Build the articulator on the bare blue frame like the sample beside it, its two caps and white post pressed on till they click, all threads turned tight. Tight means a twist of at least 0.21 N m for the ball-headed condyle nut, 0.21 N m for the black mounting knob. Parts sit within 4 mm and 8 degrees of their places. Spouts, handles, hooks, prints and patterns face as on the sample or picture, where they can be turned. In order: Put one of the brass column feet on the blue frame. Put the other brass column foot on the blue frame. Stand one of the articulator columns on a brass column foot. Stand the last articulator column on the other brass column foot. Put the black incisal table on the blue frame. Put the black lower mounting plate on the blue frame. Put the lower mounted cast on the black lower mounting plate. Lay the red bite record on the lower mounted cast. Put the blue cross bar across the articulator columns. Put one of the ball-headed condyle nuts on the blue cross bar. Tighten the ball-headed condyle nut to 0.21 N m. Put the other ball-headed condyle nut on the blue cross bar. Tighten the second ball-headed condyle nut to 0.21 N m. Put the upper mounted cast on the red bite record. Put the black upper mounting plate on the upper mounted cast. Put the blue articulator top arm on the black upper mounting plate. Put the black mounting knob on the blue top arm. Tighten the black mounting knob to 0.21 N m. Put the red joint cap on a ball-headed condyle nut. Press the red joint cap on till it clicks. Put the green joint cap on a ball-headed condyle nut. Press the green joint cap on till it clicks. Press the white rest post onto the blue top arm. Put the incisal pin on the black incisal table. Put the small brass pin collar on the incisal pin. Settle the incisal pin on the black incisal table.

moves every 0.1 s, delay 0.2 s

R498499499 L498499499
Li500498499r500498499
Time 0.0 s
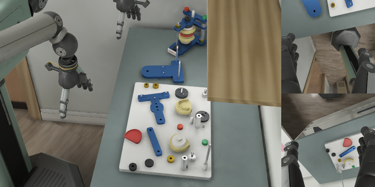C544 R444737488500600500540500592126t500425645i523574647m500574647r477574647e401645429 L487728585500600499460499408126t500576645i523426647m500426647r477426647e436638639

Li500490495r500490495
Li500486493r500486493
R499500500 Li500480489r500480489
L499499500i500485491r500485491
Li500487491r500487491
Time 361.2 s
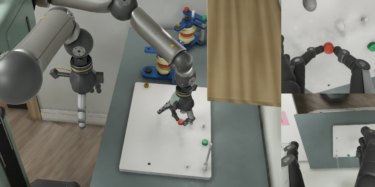C544 R461711455500600500510500600126t500425645i523574647m500574647r477574647e441620386 L540785511500600499576499435018t500520645i523411639m500485646r477411640e485678551

L500461538500495500500i500507504r500506503e499471534
L501467544500495501500i500506503
L501474549500495501500i500505503r500502501
L501479551500494501500r500503501
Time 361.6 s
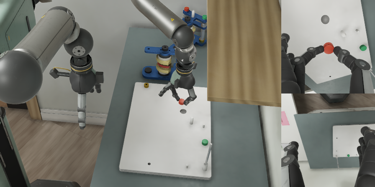C544 R461711455500600500510500600126t500425645i523574647m500574647r477574647e441620386 L541769526501600499580499440018t500520645i523419643m500485646r477419644e485666567

L501482553500493500500
L501485554500493500500
L501487553500493500500
L501488553500493500500
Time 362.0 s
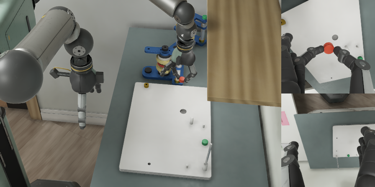C544 R461711455500600500510500600126t500425645i523574647m500574647r477574647e441620386 L543761549501600499586499448018t500520645i523422645m500485646r477422645e481661583

L501488554500493500500
L501488553501493500500
L501487553501493500500
L501488552500493500500
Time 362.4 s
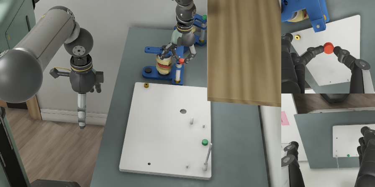C544 R461711456500600500510500600126t500425645i523574647m500574647r477574647e441620386 L544756573501600499591499458018t500520645i523422645m500485646r477422645e476659593

L501489553500494500500
L501491551501495500500
L501498545501496500500
L501506535500497500500
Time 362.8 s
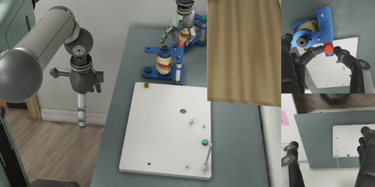C544 R461711456500600500510500600126t500425645i523574647m500574647r477574647e441620386 L546752596501600499594499467018t500520645i523422645m500485646r477422645e473659598

L500512521500498499500
L499514508501499499500
L498509502501499500500
hold
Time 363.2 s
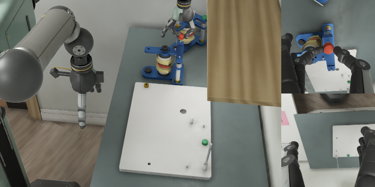C544 R461711456500600500510500600126t500425645i523574647m500574647r477574647e441620386 L547757607501600499595499470018t500520645i523422645m500485646r477422645e474663597

hold
hold
hold
hold
L498498498
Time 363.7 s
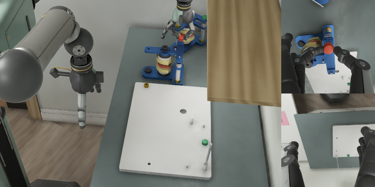C544 R461711456500600500510500600126t500425645i523574647m500574647r477574647e441620386 L547758607501600499595499470018t500520645i523422645m500485646r477422645e475664596

L498498497
hold
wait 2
L497501499
L496503498499500500500
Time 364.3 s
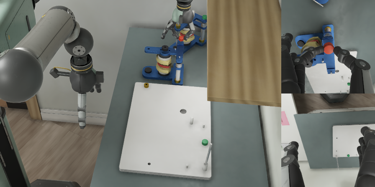C544 R461711456500600500510500600126t500425645i523574647m500574647r477574647e441620386 L547758607501600499595499470018t500520645i523422645m500485646r477422645e475664596

L496503498
L497503499
L498503499
L498504499
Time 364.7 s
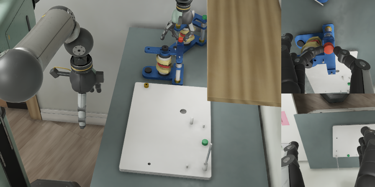C544 R461711456500600500510500600126t500425645i523574647m500574647r477574647e441620386 L546759607501600498595499470018t500520645i523422645m500485646r477422645e474664597

L498503499
L498503499t500489496m500513496r500501500
hold
hold
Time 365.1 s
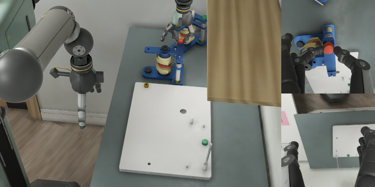C544 R461711456500600500510500600126t500425645i523574647m500574647r477574647e441620386 L546761607500600498595499470018t500520644i523422645m500484646r477422645e475666596

hold
Lt500495498m500507497
L497498499t500501500m500501500
Lm500499500
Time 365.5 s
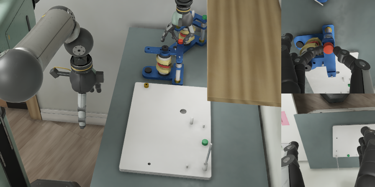C544 R461711456500600500510500600126t500425645i523574647m500574647r477574647e441620386 L546762607501600498595499470018t500520644i523422645m500484647r477423645e475666596

Lt500501500
Lt500501500m500499500
Lt500501500i500498499m500499500r500498499
Lt500504500m500496500
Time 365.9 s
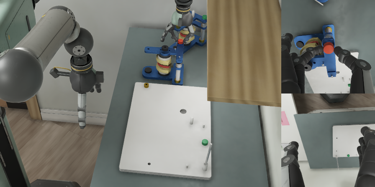C544 R461711456500600500510500600126t500425645i523574647m500574647r477574647e441620386 L546761607501600498595499470022t500522644i523422645m500482647r477423645e474666597

L498498499t500504500
L499495499t500503500i500493496m500496500r500493497
L499492499t500501500i500486492r500488494
L499491499501500500500i500482489r500483490
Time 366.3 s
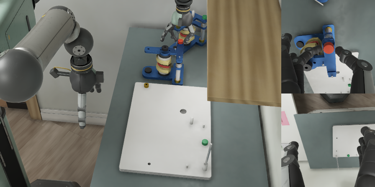C544 R461711456500600500510500600126t500425645i523574647m500574647r477574647e441620386 L546761607500600498595499470029t500525645i523419644m500478647r477420644e475665597

L498491499r500484490
Li500491492r500489492
Li500494495r500493494
hold
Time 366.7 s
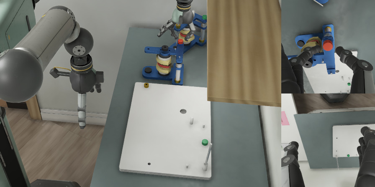C544 R461711456500600500510500600126t500425645i523574647m500574647r477574647e441620386 L547758607500600499595499470031t500525645i523402633m500477647r477402633e475664596

L498498499
Lt500499501m500503500r500498499
Lt500496501i500499499m500506500
hold
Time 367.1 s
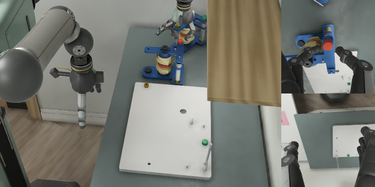C544 R461711456500600500510500600126t500425645i523574647m500574647r477574647e441620386 L547758607500600499595499470030t500525645i523398630m500477647r477398629e475664596

Lt500494500m500506500
Lt500494500m500506500
Lt500494500m500506500
Lt500494500m500506500
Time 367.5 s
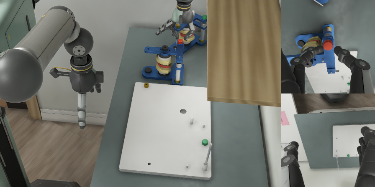C544 R461711456500600500510500600126t500425645i523574647m500574647r477574647e441620386 L547758607500600499595499470018t500520645i523399631m500484647r477397629e475664596

Lt500494500m500506500
Lt500494500m500506500
Lt500494500m500506500
Lt500494499m500505499
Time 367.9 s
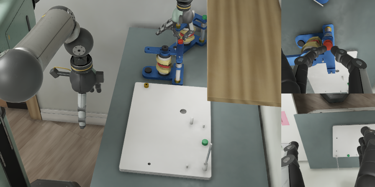C544 R461711456500600500510500600126t500425645i523574647m500574647r477574647e441620386 L547758607500600499595499470004t500513645i523399631m500491647r477397629e475664596

L498501499t500494499
L498504499t500489495i500500499m500517491r500502502
L497505499t500483491i500504504m500527484r500506505
L497506499t500481490i500507506m500530482r500506505
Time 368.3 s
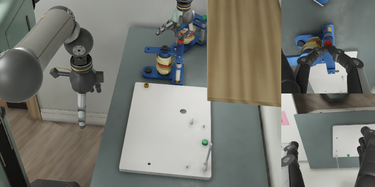C544 R461711456500600500510500600126t500425645i523574647m500574647r477574647e441620386 L547759607500600499595499470000t500508645i523400631m500495647r477397629e475664596

L497508500t500468477m500546459r500506505
L497511500t500462468i500505504m500551443r500506505
L497513500i500504503m500551444r500506505
L497514500t500463470i500504503r500507505
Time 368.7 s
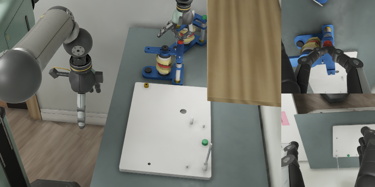C544 R460711455500600500510500600126t500425645i523574647m500574647r477574647e441620386 L547759607501600499595499470000t500506643i523406637m500497645r477404635e475665596

L497516500m500551445r500504503
L497517500
Li500501501r500502501
L497516500r500501501
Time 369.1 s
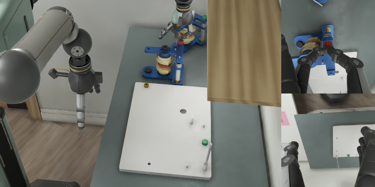C544 R460711455500600500510500600126t500425645i523574647m500574647r477574647e441620386 L547760607502600499596498470000t500506643i523410640m500496645r477410639e475666595

L497512500
L497506500r500502501
L497499500r500501501
L497493500r500501501
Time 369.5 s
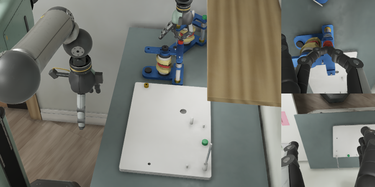C544 R461711455500600500510500600126t500425645i523574647m500574647r477574647e441620386 L547760607501600499595499470000t500506643i523411640m500496645r477412640e475665595

L497492499r500501501
Lr500499500
L496497499
hold
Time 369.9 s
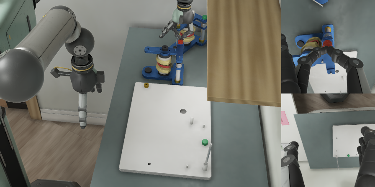C544 R461711456500600500510500600126t500425645i523574647m500574647r477574647e441620386 L547758607500600499595499470000t500506643i523411640m500496645r477413641e475664597

hold
hold
Lt500466473i500502501m500550448r500501500
L498500499t500471478i500505503m500546458r500503502
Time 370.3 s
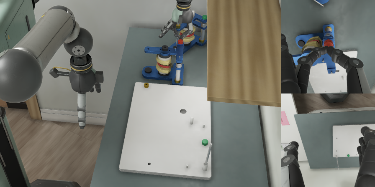C544 R461711456500600500510500600126t500425645i523574647m500574647r477574647e441620386 L546758607500600499595499470000t500506643i523411640m500496645r477413641e475664597

L498499499t500476483i500507504m500540467r500504502
Lt500481487i500507504m500534475r500503502
Lt500487491i500507504m500526483r500503501
Lt500492495i500507503m500517490r500504502
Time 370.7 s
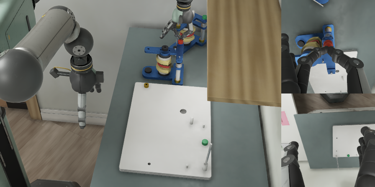C544 R461711456500600500510500600126t500425645i523574647m500574647r477574647e441620386 L547758607500600499595499470000t500507643i523417644m500496646r477418644e475664596

L498495499t500495496i500502501m500512492r500501500
L498488498t500507499i500491495m500496498r500490494
L497482491500498500500t500520501i500479487m500478502r500486491
L496482479499495500500t500524502m500472504r500481487
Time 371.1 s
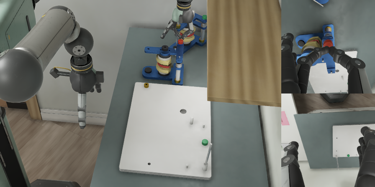C544 R461711456500600500510500600126t500425645i523574647m500574647r477574647e441620386 L547756607500600499595499470000t500510642i523420645m500496644r477419644e474663597

L495490466497491500500t500518502m500478503r500486489
L494502454496488501500t500509501i500495496m500490501r500490492
L493512448496486501500t500502500i500496496
L494516447496485501500i500496496m500501499
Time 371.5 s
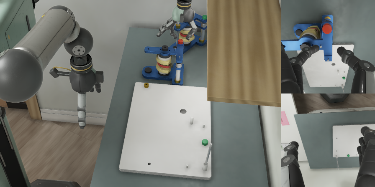C544 R461711456500600500510500600126t500425645i523574647m500574647r477574647e441620386 L545752593500600496598499482042t500530644i523403634m500471648r477400631e473660599

L495516447495484500500t500499500
L496516448494483500500i500495495
L498516449494482499500t500498501m500501500
L501516447494481499500
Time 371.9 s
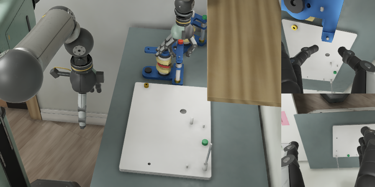C544 R461711456500600500510500600126t500425645i523574647m500574647r477574647e441620386 L543759570501599489600499506041t500530644i523403634m500472647r477398629e474666598

L503516447494481499500m500501500
L505516447494481498500
L507516448495481497500
L508516448495482497500t500499500m500501500
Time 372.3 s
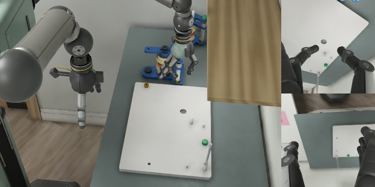C544 R461711456500600500510500600126t500425645i523574647m500574647r477574647e441620386 L545767547507598481594500535038t500529645i523402634m500473647r477398629e476673593

L510515448495483497500
L513515450496483497500
L515515449496483496500
L515515450496485496500
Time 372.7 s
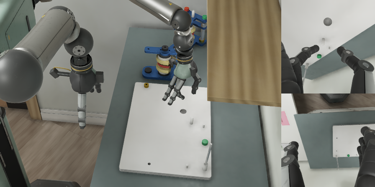C544 R461711456500600500510500600126t500425645i523574647m500574647r477574647e441620386 L550774525516596478581500558037t500528645i523402634m500473647r477398629e480682581

L516515451497486497500
L517514451497487497500
L516513454498488496500
L513514462499490496500
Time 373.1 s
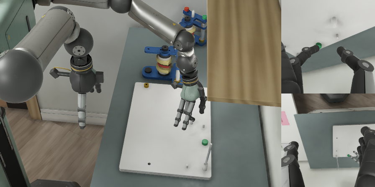C544 R461711455500600500510500600126t500425645i523574647m500574647r477574647e441620386 L558781503525594477567501575037t500528645i523402634m500474647r477398629e483689562

L509513472499493497500
L504514485499496498500
L501510494
L499504500
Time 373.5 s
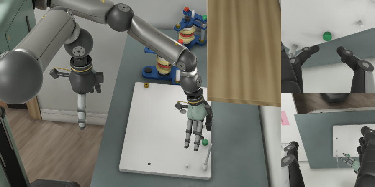C544 R461711455500600500510500600126t500425645i523574647m500574647r477574647e441620386 L562787490531593479558500582037t500528645i523402634m500474647r477398629e481693544

hold
hold
hold
hold
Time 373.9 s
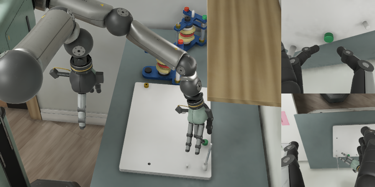C544 R461711455500600500510500600126t500425645i523574647m500574647r477574647e441620386 L563789489531593479557500582037t500528645i523402634m500474647r477398629e481694542

hold
L497498502
hold
L497498502
hold
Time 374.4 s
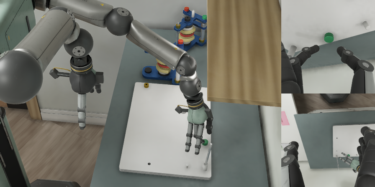C544 R461711455500600500510500600126t500425645i523574647m500574647r477574647e441620386 L562789489531593479558500582037t500528645i523402634m500474647r477398629e481694543

hold
L498503501
L498508501
L498512501499500500500
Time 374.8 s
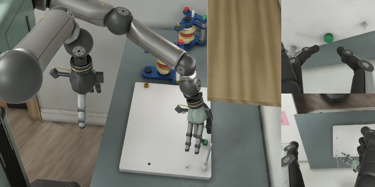C544 R461711455500600500510500600126t500425645i523574647m500574647r477574647e441620386 L562789490531593479558500582037t500528645i523402634m500474647r477398629e481694543

L499513501
L498510502
L497507501
hold
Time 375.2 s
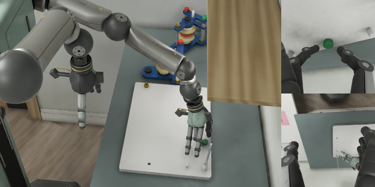C544 R461711455500600500510500600126t500425645i523574647m500574647r477574647e441620386 L563795489531593478558500582037t500528645i523402634m500474647r477398629e479697537

L497499501
hold
hold
hold
hold
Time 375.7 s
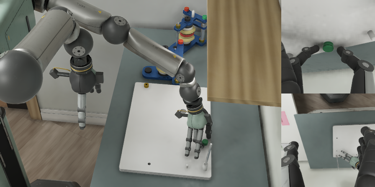C544 R461711455500600500510500600126t500425645i523574647m500574647r477574647e441620386 L563796490531593478558500582037t500528645i523402634m500474647r477398629e478698535

hold
L496498502
hold
hold
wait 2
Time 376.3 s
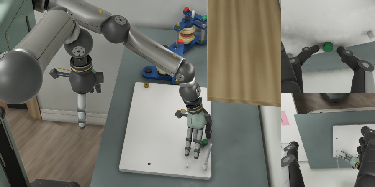C544 R461711455500600500510500600126t500425645i523574647m500574647r477574647e441620386 L563796490531593478557500582037t500528645i523402634m500474647r477398629e478698537

Lt500496500m500504500
L496499501500499500500t500495500m500506500
Lt500495500
L497499502500501500500t500495500m500506500
L497498502500501500500t500495500m500506500
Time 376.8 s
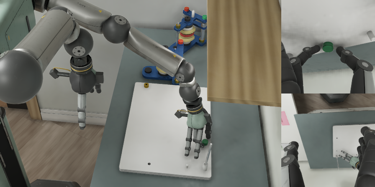C544 R461711455500600500510500600126t500425645i523574647m500574647r477574647e441620386 L562796490531593478557500582030t500525645i523402634m500478647r477398629e478698537

L497498501t500495500m500506500
Lt500495500m500506500
Lt500497499i500496496m500506498r500501501
Lt500493497i500498499m500512495r500504503
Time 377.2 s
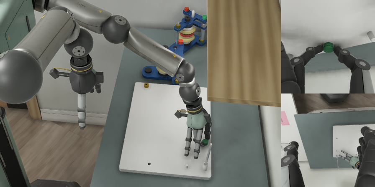C544 R461711455500600500510500600126t500425645i523574647m500574647r477574647e441620386 L562796490531593478558500582021t500521645i523402634m500482647r477398629e478698536

L497498501500499500500t500490496i500502502m500517492r500506505
L497498501i500505504r500506505
L497497502t500488496i500507505m500516494r500506505
L497491502i500506504r500506505
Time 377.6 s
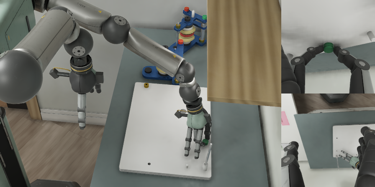C544 R461711455500600500510500600126t500425645i523574647m500574647r477574647e441620386 L562796490531593478557500582018t500520645i523403634m500484646r477402633e478698535

L496484504500499500500i500504503r500507505
L494477512500497500500i500505503r500506504
L492473522500494500500e507487547
L490473534499490500500i500503502r500504502e505487552
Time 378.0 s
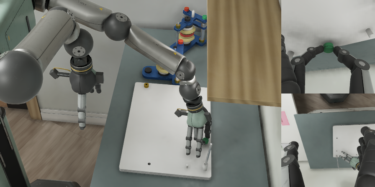C544 R461711455500600500510500600126t500425645i523574647m500574647r477574647e441620386 L562792490531593479556500583018t500520645i523409639m500484646r477409639e481696546

L488475542499488500500i500503502r500504502
L487478547500486500500
L486480548500484500500i500501500r500505502
L487481547500483500500
